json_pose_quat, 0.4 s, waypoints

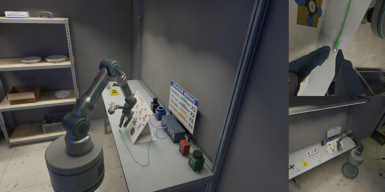R 258 383 60, -32 -6 -94, -88 -34 33, 21. Base. Camera 391 -910 957, 4 90 -43, 100 -3 3
{"arm": {"position": [0.258, 0.383, 0.060], "rotation": [0.120, 0.809, -0.564, -0.117], "gripper": 0.021}, "base": [0.000, 0.000, 0.000]}

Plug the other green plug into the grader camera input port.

{"arm": {"position": [0.250, 0.368, 0.025], "rotation": [0.118, 0.807, -0.567, -0.115]}, "base": [0.000, -0.001, 0.000]}
